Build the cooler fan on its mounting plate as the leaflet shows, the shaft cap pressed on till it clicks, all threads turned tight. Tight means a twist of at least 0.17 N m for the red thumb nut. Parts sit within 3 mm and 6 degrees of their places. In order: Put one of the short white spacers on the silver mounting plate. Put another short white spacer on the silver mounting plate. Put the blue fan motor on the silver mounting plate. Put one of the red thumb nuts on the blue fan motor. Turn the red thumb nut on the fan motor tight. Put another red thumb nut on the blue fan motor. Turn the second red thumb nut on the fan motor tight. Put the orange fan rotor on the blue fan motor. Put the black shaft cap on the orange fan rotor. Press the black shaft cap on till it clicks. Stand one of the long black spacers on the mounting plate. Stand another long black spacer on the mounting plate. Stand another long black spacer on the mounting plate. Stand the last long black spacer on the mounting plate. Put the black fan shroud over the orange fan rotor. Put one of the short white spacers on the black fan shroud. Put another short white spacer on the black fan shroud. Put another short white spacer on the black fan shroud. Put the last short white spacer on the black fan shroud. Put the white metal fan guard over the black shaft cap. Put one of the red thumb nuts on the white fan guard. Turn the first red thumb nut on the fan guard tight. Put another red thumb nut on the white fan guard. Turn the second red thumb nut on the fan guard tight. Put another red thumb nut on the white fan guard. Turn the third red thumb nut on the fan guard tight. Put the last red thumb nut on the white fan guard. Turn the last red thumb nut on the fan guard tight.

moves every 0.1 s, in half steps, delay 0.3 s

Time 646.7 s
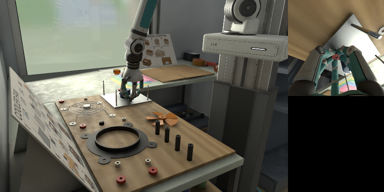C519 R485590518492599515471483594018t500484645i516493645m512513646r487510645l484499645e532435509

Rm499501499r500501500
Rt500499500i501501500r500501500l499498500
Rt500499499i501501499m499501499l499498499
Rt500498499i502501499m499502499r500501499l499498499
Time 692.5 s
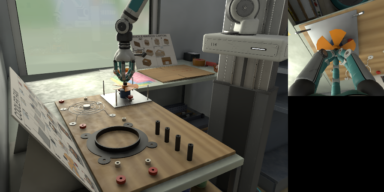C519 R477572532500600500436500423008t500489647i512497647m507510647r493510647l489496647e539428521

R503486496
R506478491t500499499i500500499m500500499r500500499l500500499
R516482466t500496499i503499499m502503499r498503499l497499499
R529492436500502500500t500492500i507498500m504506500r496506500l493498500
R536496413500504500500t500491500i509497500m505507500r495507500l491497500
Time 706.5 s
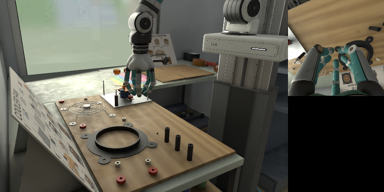C519 R499566459500600501435500424028t500478646i521493646m513518646r487518646l479493646e552420486

R558506414498490498500
R556508418498492498500
R548510431500492500500
R536512449
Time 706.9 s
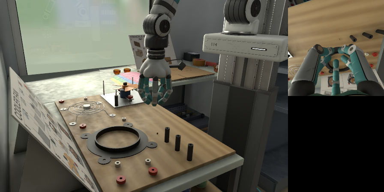C519 R513567438500600500441500419028t500478646i521493646m513518646r487518646l479493646e559420474

R520516475498498500500
R505516495
R499510504
R499504504
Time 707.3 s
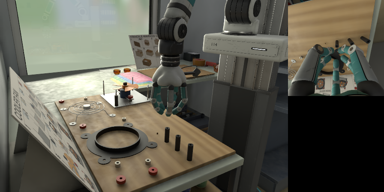C519 R522570426499600501444500417028t500478646i521493646m513518646r487518646l479493646e561423467

hold
R500498502
hold
hold
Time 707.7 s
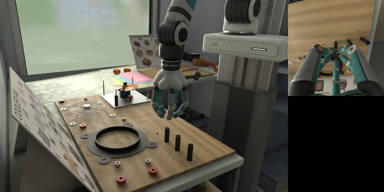C519 R521572426500600500444500417028t500478646i521493646m513518646r487518646l479493646e560424466

hold
hold
R499498504
hold
R499498504
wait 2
R499510504
R499524504
R500542502
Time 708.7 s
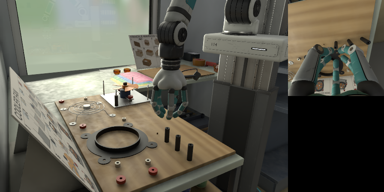C519 R521572426500600500444500417028t500478646i521493646m513518646r487518646l479493646e560424466

R500552502
R500548502
R501538504
R502528502
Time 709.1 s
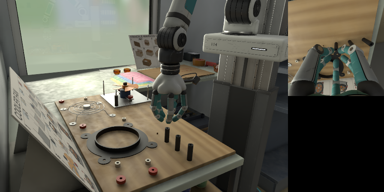C519 R521579426500600500444500417028t500478646i521493646m513518646r487518646l479493646e557429463

R502520502
R500508502
hold
hold
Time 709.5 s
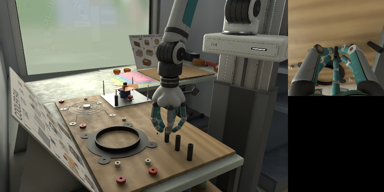C519 R521587426500600500444500417028t500478646i521493646m513518646r487518646l479493646e554434460

Rt500503500i497501500m498498500r502497500l503501500
Rt500504500i496501500m497496500r503496500l504501500
Rt500504500i496501500r503496500l504501500
Rt500504500i495501500m497496500r503496500l505501500
Rt500504500i496501500m497496500r503496500l505502500
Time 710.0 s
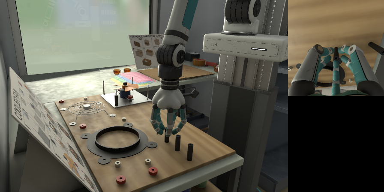C519 R521587426500600500444500417025t500480646i520494646m512517646r488517647l480494647e554434460

Rt500504500i495502500m497496500r503496500l505502500
Rt500504500i495502500m497496500r503495500l505502500
Rt500500499i499500499m499499499r501499499
Rt500503498i495502497m497495497r504495496l505501497
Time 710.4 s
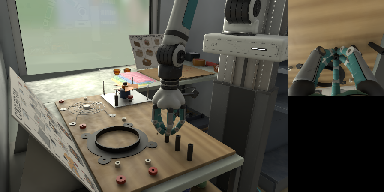C519 R521587426500600500444500417015t500484646i516495647m509513647r491513647l484495647e554434460

Rt500506496i490503494m494492494r507491493l509503494
Rt500509495i488504492m493490492r508489492l511504492
Rt500508496m493490493r507490493
Ri489504493m493491494
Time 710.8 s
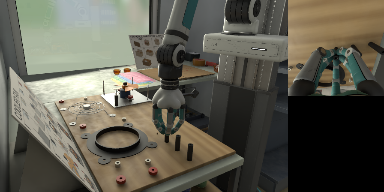C519 R521587426500600500444500417012t500486646i514495647m508511647r492511647l487496647e554434460

Ri489504494l511502494
Rr508491494
hold
hold
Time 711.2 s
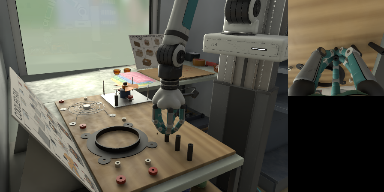C519 R521587426500600500444500417010t500487646i513495646m508511646r492510646l488496646e554434460

R500486502
R499474506
R496470528
R493474556
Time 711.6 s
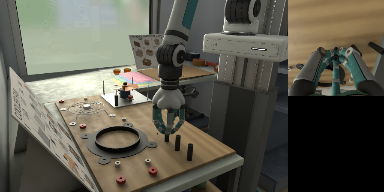C519 R521587426500600500444500417010t500487646i514495646m508511646r492510646l488496646e554434460

R489476583
R486474599
R485472607
R485472609
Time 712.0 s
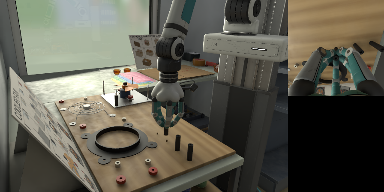C519 R520582434500600500444500417010t500486646i514495646m508511646r493510646l488496646e554427467

R485474609
R485474609
R485472609
R485472607
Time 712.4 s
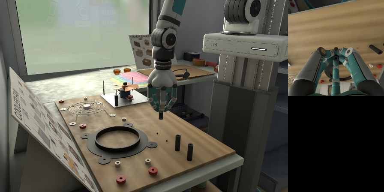C519 R516576456500600499444499417010t500486646i514495646m508511646r493510646l488496646e553420481

R485474607
R485474607
R485474609
R487474609
